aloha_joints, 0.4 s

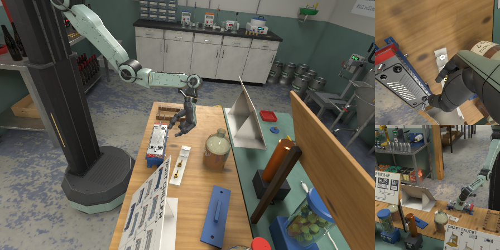R joints -2 38 60 -31 -99 -40, 652 -116 135, -49 -72 -49, 62 12 -78, 21, tips 19 28 148, 20 85 150, 8 53 89, -13 48 80. Torso joints 728. Base. Camera 870 -845 757, -16 78 -61, 96 27 9
[-0.033, 0.658, 1.046, -0.532, -1.725, -0.702, 0.18, 0.019, 0.028, 0.148, 0.020, 0.085, 0.150, 0.008, 0.053, 0.089, -0.013, 0.048, 0.080, 0.728, 0.000, 0.000, 0.000]

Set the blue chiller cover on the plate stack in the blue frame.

[0.047, 0.726, 1.080, -0.379, -1.741, -0.568, 0.20, 0.019, 0.027, 0.148, 0.020, 0.086, 0.150, 0.008, 0.053, 0.089, -0.013, 0.048, 0.079, 0.728, 0.000, 0.000, 0.000]
